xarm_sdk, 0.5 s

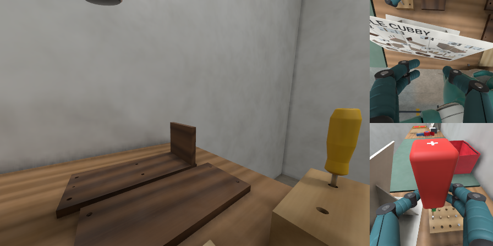R 451 436 210, 5 89 -45, 100 -5 2, 35, tips 0 -24 144, 12 28 147, -12 28 147. L 267 304 322, -1 -2 -100, 0 -100 2, 43, tips 0 30 145, 12 -30 147, -12 -30 147. Base. Camera 174 -52 200, 82 -56 -14, -57 -83 0
right.set_servo_cartesian([450.9, 436.0, 209.9, 176.9, -63.3, 90.0])
right.set_gripper_position(236)
right.move_thumb(0.0, -23.8, 143.5)
right.move_index(11.5, 28.1, 147.5)
right.move_middle(-11.5, 28.4, 147.0)
left.set_servo_cartesian([267.1, 304.0, 321.7, 178.7, 0.3, -0.1])
left.set_gripper_position(290)
left.move_thumb(0.0, 30.5, 145.2)
left.move_index(11.5, -29.6, 146.9)
left.move_middle(-11.5, -29.7, 146.6)
base.move(0.0, 0.0, 0.0)

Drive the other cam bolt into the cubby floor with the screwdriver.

right.set_servo_cartesian([450.3, 435.3, 202.6, 176.9, -63.2, 90.0])
right.set_gripper_position(134)
right.move_thumb(0.0, 11.0, 124.7)
right.move_index(11.5, -4.0, 135.4)
right.move_middle(-11.5, -2.6, 136.0)
left.set_servo_cartesian([266.9, 304.3, 322.0, 178.7, 0.3, -0.1])
left.set_gripper_position(294)
left.move_thumb(0.0, 31.2, 145.1)
left.move_index(11.5, -29.1, 146.8)
left.move_middle(-11.5, -29.2, 146.5)
base.move(0.0, -0.1, 0.0)
